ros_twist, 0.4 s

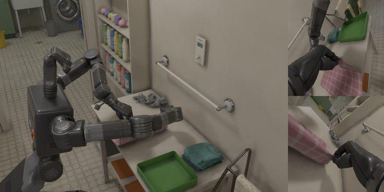R 654 -55 834, 23 34 -91, 4 93 36, 0, tips 16 45 122, 19 59 126, 4 57 125, -12 52 122, -27 54 109. L 399 -75 896, 15 -1 -99, -67 73 -11, 0, tips 12 -50 122, 23 -52 126, 4 -54 127, -13 -47 122, -28 -49 109. Base. Camera -72 -1310 1841, 37 78 -50, 90 -44 -2

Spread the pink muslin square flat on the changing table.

right_twist: {linear: {x: 0.004, y: -0.057, z: -0.081}, angular: {x: 0.00, y: 0.05, z: 0.05}}
right_gripper: {position: 0.000}
right_thumb: {thumb_x: 0.000, thumb_y: 0.000, thumb_z: 0.000}
right_index: {index_x: 0.000, index_y: 0.000, index_z: 0.000}
right_middle: {middle_x: 0.000, middle_y: 0.000, middle_z: 0.000}
right_ring: {ring_x: 0.000, ring_y: 0.000, ring_z: 0.000}
right_little: {little_x: 0.000, little_y: 0.000, little_z: 0.000}
left_twist: {linear: {x: 0.005, y: -0.109, z: -0.114}, angular: {x: 0.00, y: 0.08, z: -0.03}}
left_gripper: {position: 0.000}
left_thumb: {thumb_x: 0.000, thumb_y: 0.000, thumb_z: 0.000}
left_index: {index_x: 0.000, index_y: 0.000, index_z: 0.000}
left_middle: {middle_x: 0.000, middle_y: 0.000, middle_z: 0.000}
left_ring: {ring_x: 0.000, ring_y: 0.000, ring_z: 0.000}
left_little: {little_x: 0.000, little_y: 0.000, little_z: 0.000}
cmd_vel: {linear: {x: 0.000, y: 0.000}, angular: {z: 0.000}}
